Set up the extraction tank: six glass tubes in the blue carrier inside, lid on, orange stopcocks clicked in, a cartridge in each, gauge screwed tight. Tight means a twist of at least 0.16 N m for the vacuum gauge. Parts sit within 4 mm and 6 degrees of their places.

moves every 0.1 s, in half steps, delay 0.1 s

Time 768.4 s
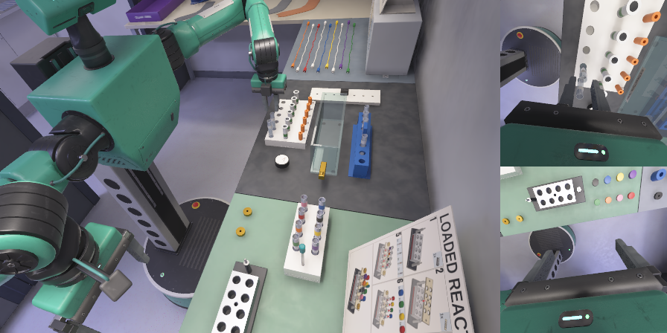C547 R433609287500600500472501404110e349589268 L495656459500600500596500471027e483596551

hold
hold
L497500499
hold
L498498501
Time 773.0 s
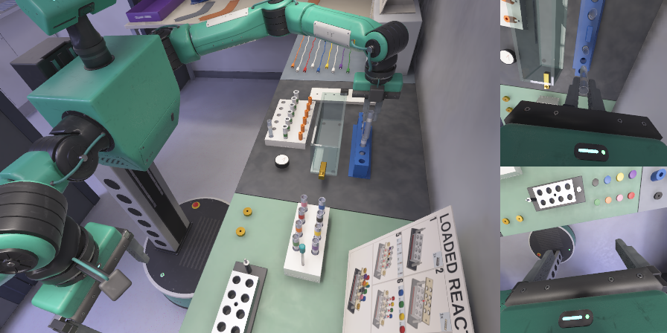C547 R433609287500600500472500404110e349589268 L563637409500600499596499471015e508587485

hold
L499512503
L498528504
L498546504
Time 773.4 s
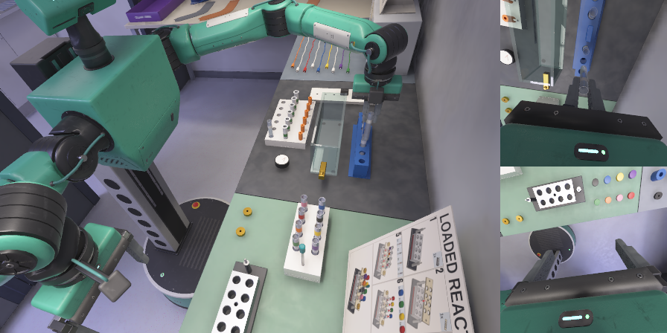C547 R433609287500600500472501404110e349589268 L563640408500600500596500471015e508588485

L499558503
L499556503
L497548502
L497540502500500500500
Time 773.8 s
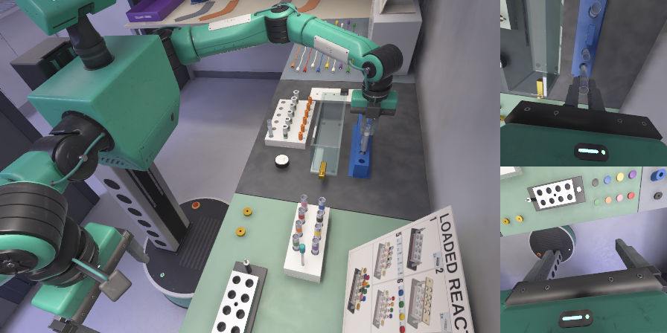C547 R433609287500600500472501404110e349589268 L563652409500600500596500471015e509595486

L498538501
L498538501
L499536503
L498532504
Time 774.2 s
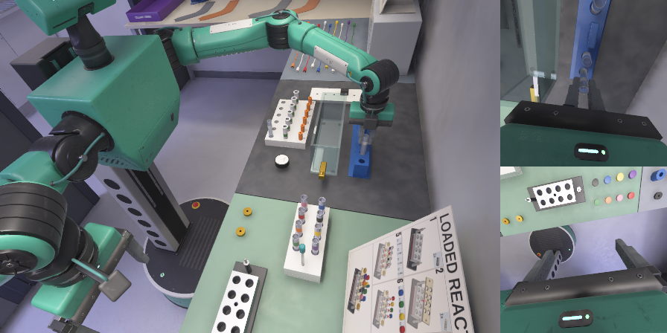C547 R433609287500600500472501404110e349589268 L563660408500600500596500471015e509598485

L498528504
L499522503
L498516501
hold
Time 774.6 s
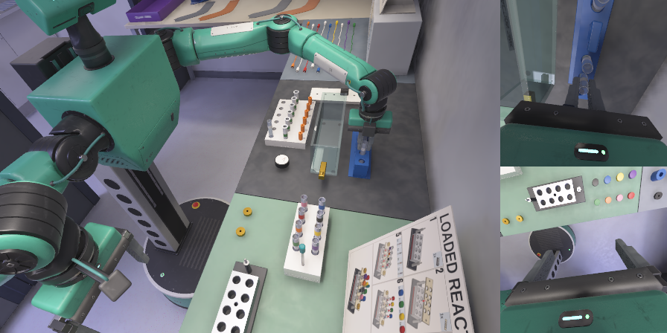C547 R433609287500600500472501404110e349589268 L563666409500600500596500471015e509601485

hold
L498500504500500500514
L498500504500500500512
hold
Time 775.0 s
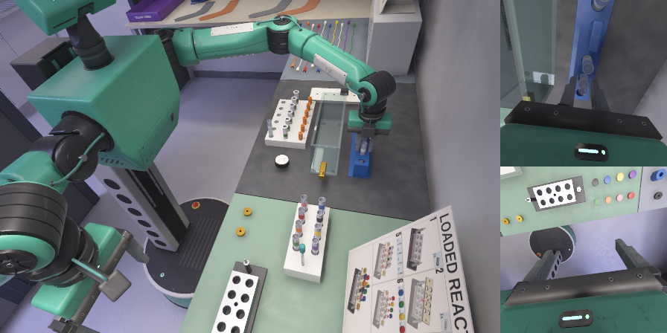C547 R433609287500600500472501404110e349589268 L563667409500600500596500471029e509602485

hold
L499494503
L499480503
L497462502
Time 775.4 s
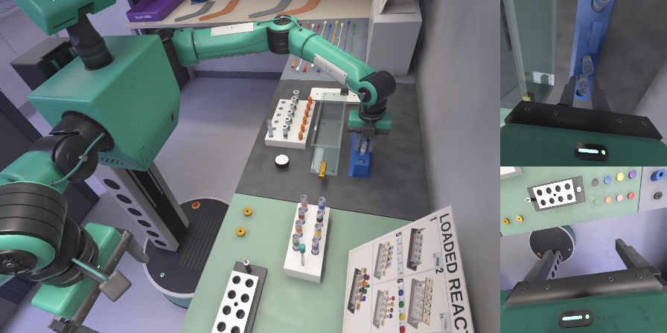C547 R433609287500600500472501404110e349589268 L563666409500600500596500471027e509602485

L492436506
L482418512
L457426526
L433448540e492468565
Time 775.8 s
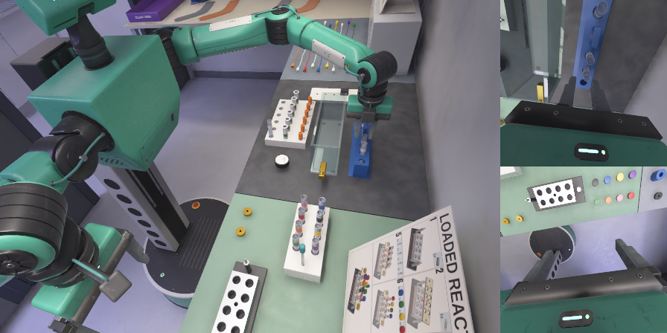C547 R433609287500600501472501404110e349589268 L560652410501600500596499471027e509596488

L418474547e489482577
L412494551e485492579
L407506552
L407506552
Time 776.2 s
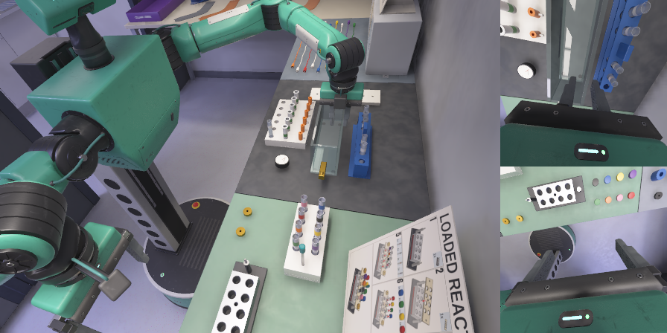C547 R433609287500600500472501404110e349589268 L542647420501600500596499471027e506591505

L407506552
L405508553
L405508553
L407508552
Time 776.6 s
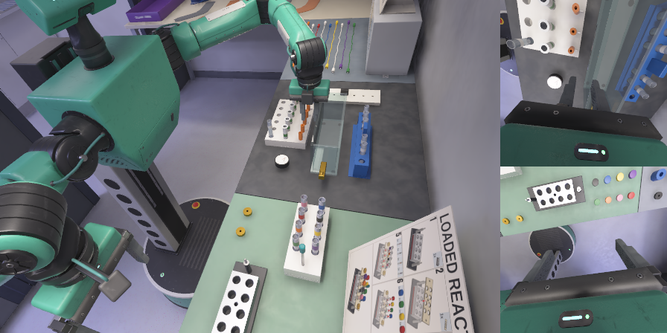C547 R433609287500600501472501404110e349589268 L519649433501600500596499471027e500591525

L407508552e473502556
L407510552e470498556
L410514550
L418520547
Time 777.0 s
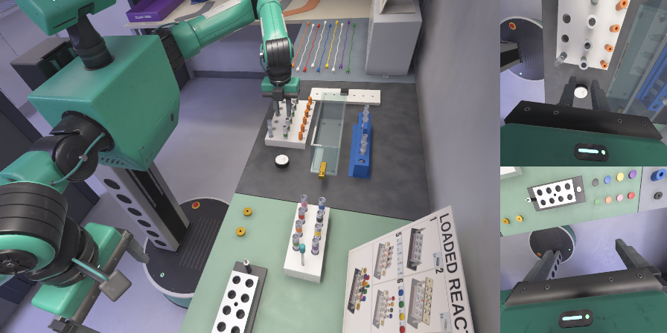C547 R433609287500600501472501404110e349589268 L502651443501600500596499471027e495591535

L444526532
L472528516
L490518507
hold
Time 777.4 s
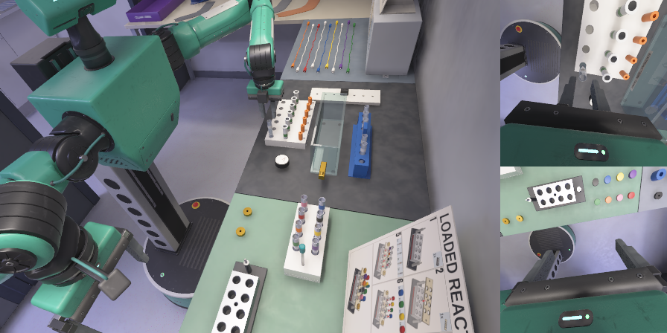C547 R433609287500600500472501404110e349589268 L492656448500600500596500471027e491595542

hold
hold
L498510501
L498524501
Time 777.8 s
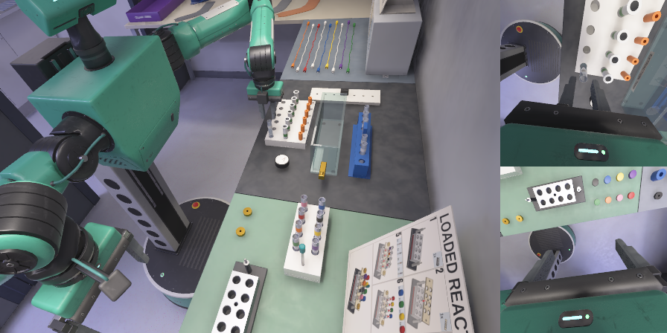C547 R433609287500600500472501404110e349589268 L492657448500600500596500471027e491595542

L498534501
L497538502
L498530501499500498500
L498520501
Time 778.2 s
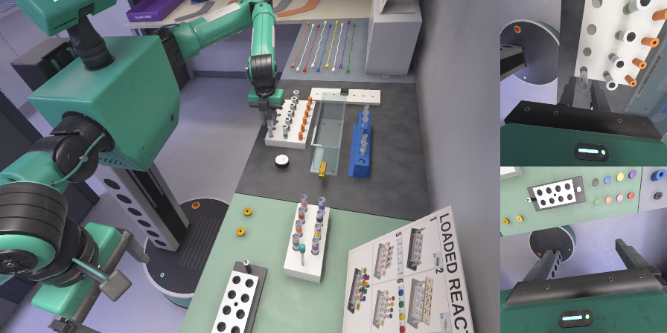C547 R433609287500600500472501404110e349589268 L491664448500600500596500471027e491598541

L498510501
hold
hold
L498498504498500501484
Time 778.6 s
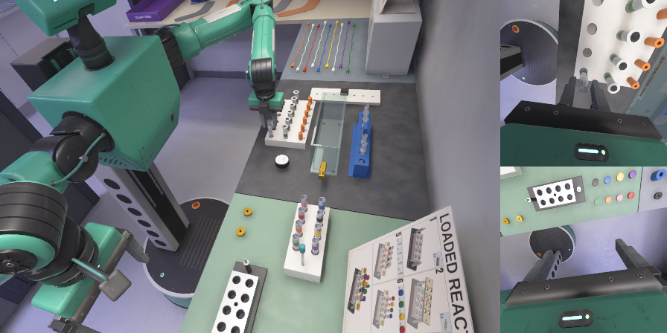C547 R433609287500600500472501404110e349589268 L492666448500600500596499471027e491600541

hold
hold
hold
L498496501
L498482501e501486494
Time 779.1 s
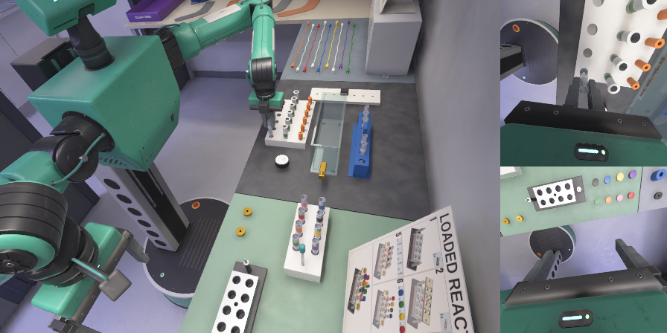C547 R433609287500600500472501404110e349589268 L491666448500600499596500471015e491600542

L498462501e500476500
L498430501e497466499
L503408501
L516402492
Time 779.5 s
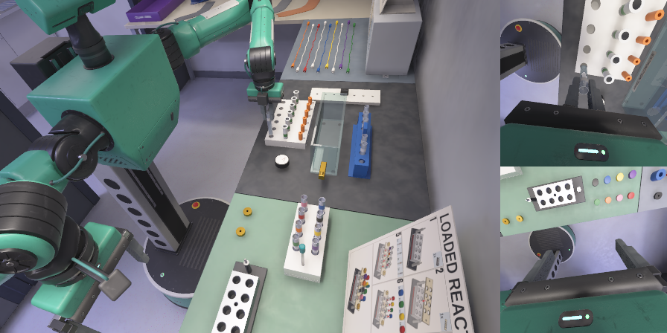C547 R433609287500600500472500404110e349589268 L492655448500600499596500471015e491595542

L533406478
L554430462
L572452450e531470441
L584470442
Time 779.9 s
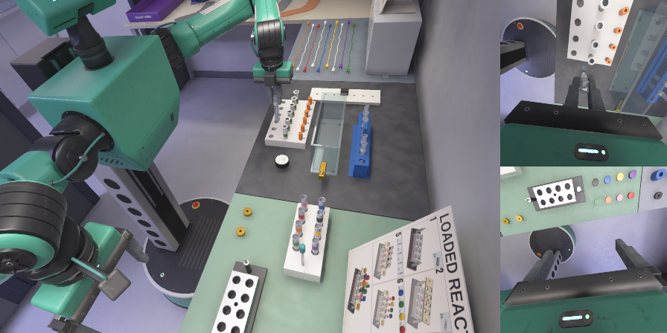C547 R433609287500600500472500404110e349589268 L501637441499600499596500471015e493587537

L587480443
L587484443
L587484443
L587484443
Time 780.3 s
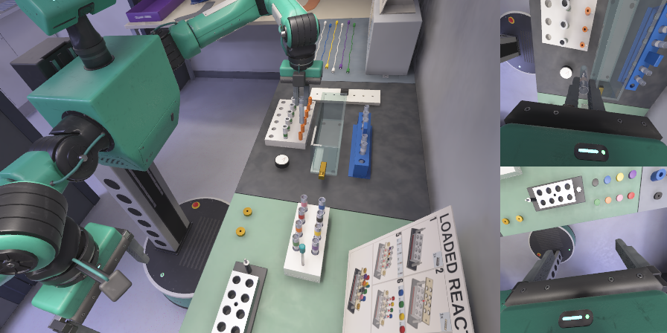C547 R433609287500600500472500404110e349589268 L521632428499600499596501471015e500584522

L588484442
L587484440e521492412
L587484443e518490407
L587484443e512494406
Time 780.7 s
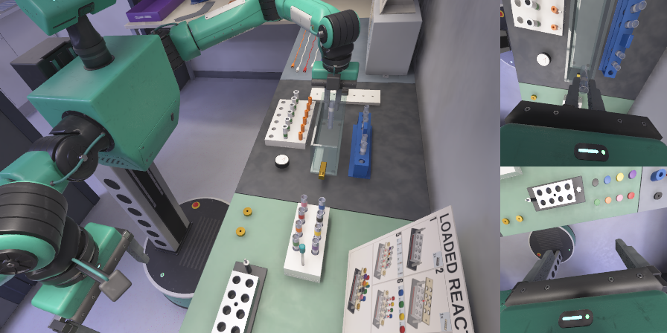C547 R433609287500600500472500404110e349589268 L540629414499600499596501471015e505582504

L585492444
L573516452501500497500
L556540465
L532546484
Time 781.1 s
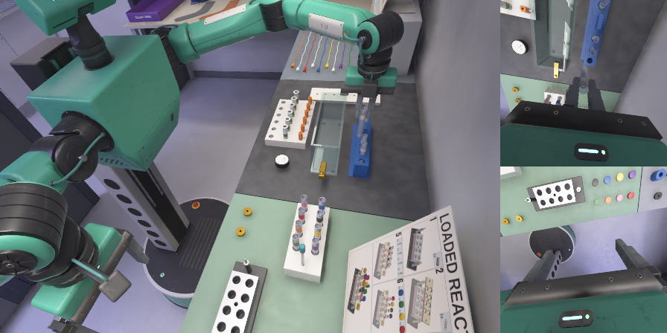C547 R433609287500600500472500404110e349589268 L557630402499600500596501471015e507582483

L512540497
L502524503
hold
hold
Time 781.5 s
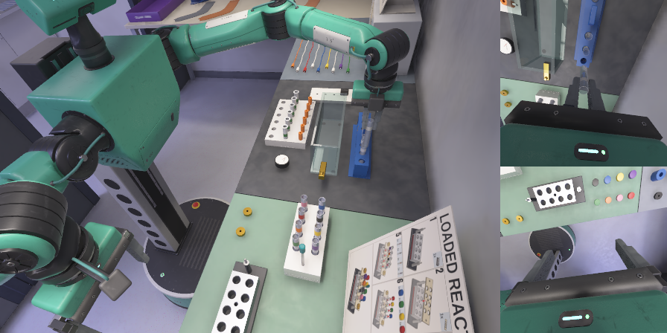C547 R433609287500600500472500404110e349589268 L561637400500600500596500471015e508587478

hold
L498512501
L499526503
L498544504
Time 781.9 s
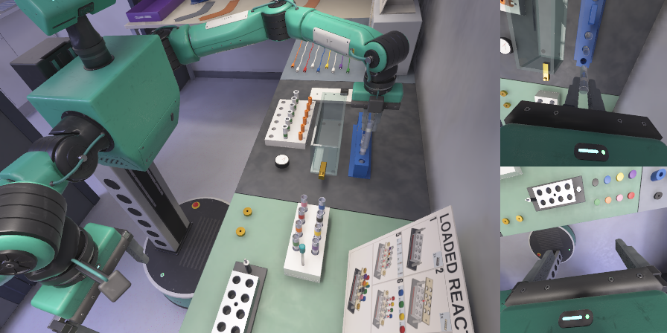C547 R433609287500600500472501404110e349589268 L561640400500600500596500471015e508588478

L498556504
L497556502
L498548501
L498542501
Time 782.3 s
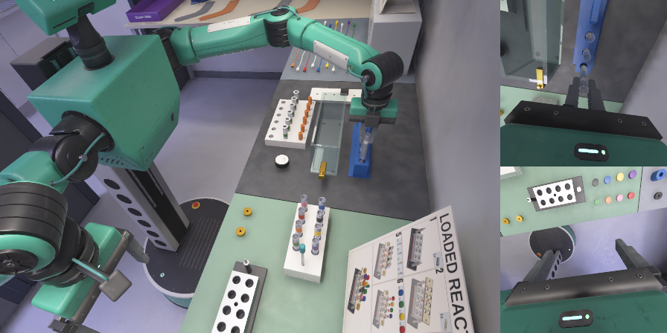C547 R433609287500600500472501404110e349589268 L561652400500600500596500471015e509594479

L497538502
L498536504
L499534503
L499532503
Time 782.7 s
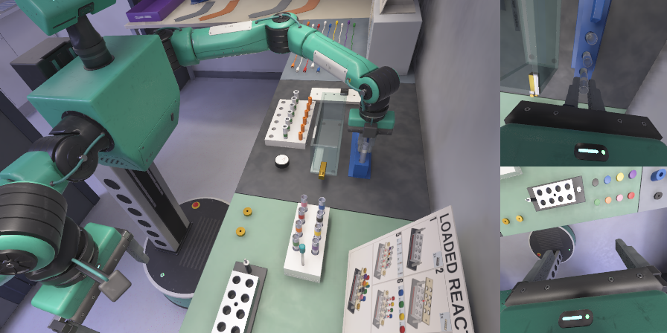C547 R433609287500600500472501404110e349589268 L560660400500600500596500471015e509598479

L498528501
L497522502
L498516504
hold
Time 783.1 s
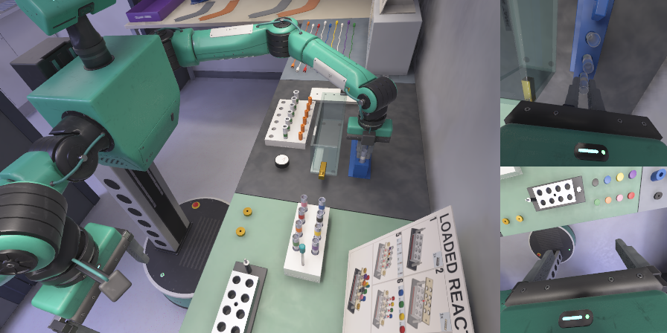C547 R433609287500600500472501404110e349589268 L560666400500600500596500471015e509602479

hold
hold
L498498501500500500514
L498498501500500500512
hold
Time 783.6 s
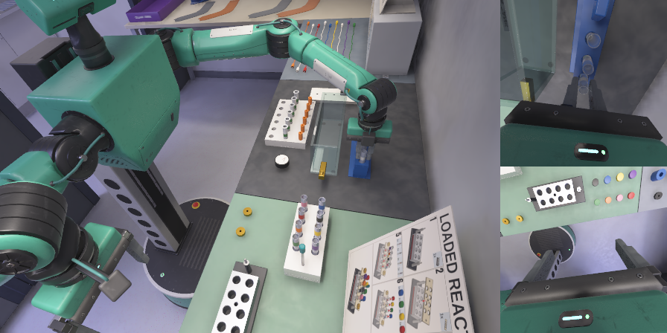C547 R433609287500600500472501404110e349589268 L560666400500600500596500471028e509602478

hold
L498490504
L499478506
L503460515
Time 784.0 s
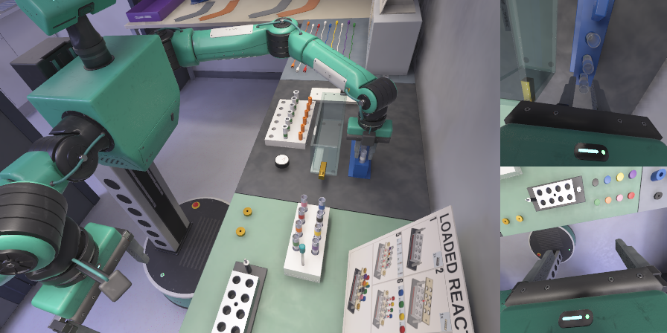C547 R433609287500600500472501404110e349589268 L560665400500600500596500471027e509601478

L508440533
L513440556
L517456577
L524476587
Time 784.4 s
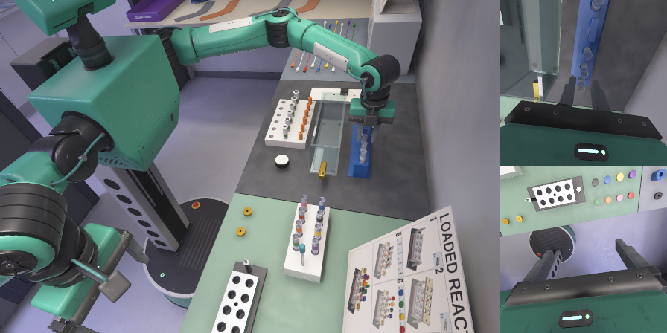C547 R433609287500600501472501404110e349589268 L563654409500600500596500471027e509596485

L524492587
L517506570
L510516541
L503516519
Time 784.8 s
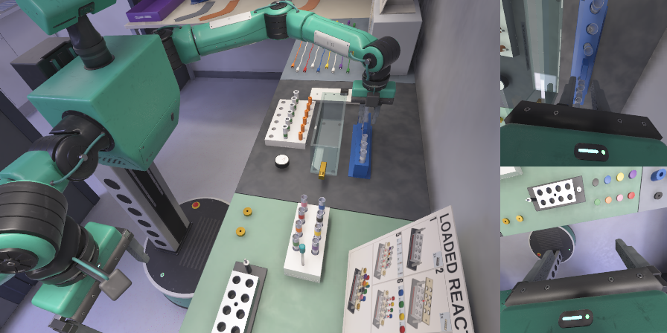C547 R433609287500600500472500404110e349589268 L568653425500600499596500471027e508595497

hold
hold
L498498501
hold
L499506503
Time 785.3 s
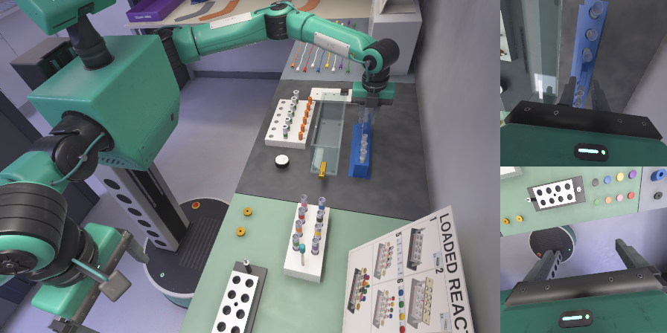C547 R433609287500600500472501404110e349590268 L568655426500600500596500471027e508596499

L498518504
L498530504
L498538504e501516494
L498538504e501516494
